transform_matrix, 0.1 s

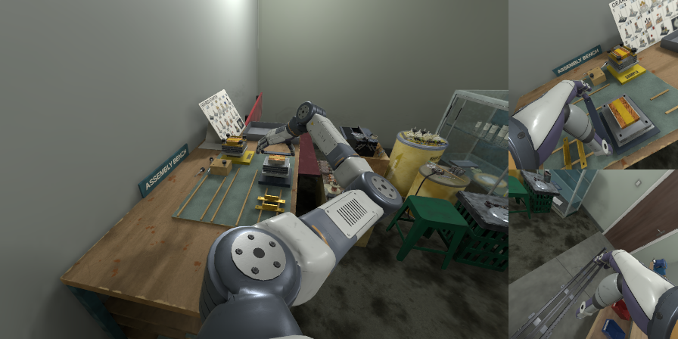R 625 0 271, 0 0 -100, 100 0 0, 96, tips 15 -12 123, 21 106 124, 4 106 125, -13 107 122, -28 104 102. L 238 826 177, 5 29 -96, 92 -39 -7, 96, tips 16 21 119, 21 -112 121, 3 -97 124, -12 -113 118, -28 -110 98. Base. Head 83 31. Camera 61 88 552, 10 85 -52, 99 -12 0
right matrix: 0.000 1.000 0.000 0.625 1.000 0.000 0.001 0.000 0.001 0.000 -1.000 0.271; gripper: 0.096; thumb: 0.015 -0.012 0.123; index: 0.021 0.106 0.124; middle: 0.004 0.106 0.125; ring: -0.013 0.107 0.122; little: -0.028 0.104 0.102
left matrix: 0.395 0.917 0.051 0.238 0.874 -0.392 0.286 0.826 0.283 -0.068 -0.957 0.177; gripper: 0.096; thumb: 0.016 0.021 0.119; index: 0.021 -0.112 0.121; middle: 0.003 -0.097 0.124; ring: -0.012 -0.113 0.118; little: -0.028 -0.110 0.098
base: 0.000 0.000 0.000
head: 1.450 0.549

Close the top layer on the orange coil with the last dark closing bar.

right matrix: 0.000 1.000 -0.001 0.625 1.000 0.000 0.000 0.001 0.000 -0.001 -1.000 0.272
left matrix: 0.395 0.917 0.053 0.252 0.873 -0.392 0.291 0.877 0.288 -0.069 -0.955 0.177; gripper: 0.095; thumb: 0.015 0.018 0.120; index: 0.021 -0.111 0.121; middle: 0.004 -0.090 0.124
